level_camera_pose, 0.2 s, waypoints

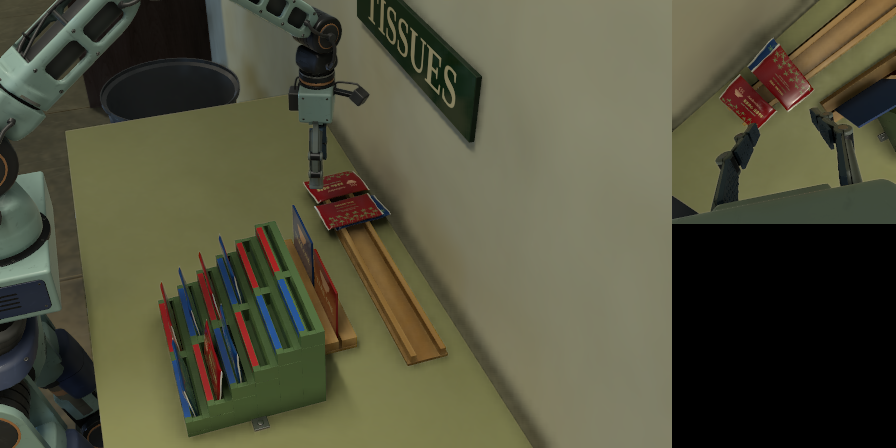R -39 844 1276, -1 100 1, -6 1 -100, 89. Base. Camera 971, 0 61 79, 100 1 0
R490711569499600501494501400089 B500500500

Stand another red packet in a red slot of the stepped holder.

R493714576500600501511501401089
